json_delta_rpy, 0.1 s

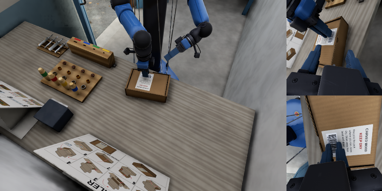R 443 -49 93, -1 7 -100, 98 -19 -2, 12. L 368 62 134, 40 -79 -47, -70 7 -71, 60. Base. Camera 981 -39 770, -51 -3 -86, -3 100 -1

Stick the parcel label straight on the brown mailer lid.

{"right": {"position": {"x": -6.8, "y": -9.0, "z": 10.6}, "grip": 0.55}}
